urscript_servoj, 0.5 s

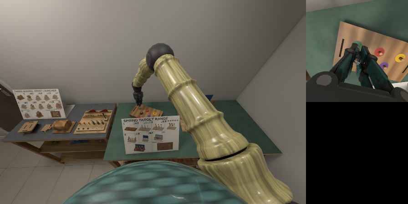R joints 109 -16 12 68 -9 -40 53, 859 75 915, 0 0 -100, -45 -89 0, 10. Torso joints 814. Base. Camera 131 -6 1665, 70 -5 -71, -8 -100 0
servoj([1.9015, -0.2836, 0.2059, 1.1936, -0.1641, -0.6982, 0.9312])
rq_move(233)
set_torso([0.814])
set_base([0.000, 0.000, 0.0000])

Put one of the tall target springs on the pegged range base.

servoj([1.8831, -0.2861, 0.1994, 1.1850, -0.1649, -0.6875, 0.9312])
rq_move(255)
set_base([0.000, 0.000, -0.0004])
